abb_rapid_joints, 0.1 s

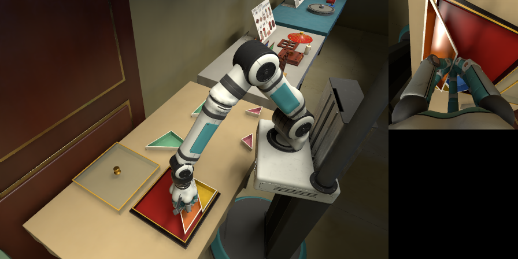R joints -35 33 120 4 29 86, 414 259 869, -4 1 -100, 58 -81 -3, 4, tips 0 -13 146, 9 -2 148, 5 7 147, -5 7 147, -12 -5 145. Torso joints 720. Base. Camera 285 783 1805, 14 -71 -69, -98 -21 2
MoveAbsJ [-35.0,32.7,120.0,3.7,28.9,86.0], vmax, fine, tool0;
g_MoveTo 4.4;
Set_thumb [0.0,-13.1,145.6];
Set_index [8.7,-2.4,147.7];
Set_middle [4.7,6.8,147.2];
Set_ring [-5.5,7.5,147.3];
Set_little [-11.9,-4.8,145.3];
Set_torso [719.6];
Set_base [0.0,0.0,0.0];

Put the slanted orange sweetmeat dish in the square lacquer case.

MoveAbsJ [-33.9,33.8,119.3,7.3,29.5,82.2], vmax, fine, tool0;
g_MoveTo 3.7;
Set_thumb [0.0,0.0,138.1];
Set_index [-14.5,5.0,130.3];
Set_middle [-8.3,-11.4,131.3];
Set_ring [8.0,-10.6,131.4];
Set_little [3.9,6.2,134.2];
Set_base [0.0,-0.1,0.0];
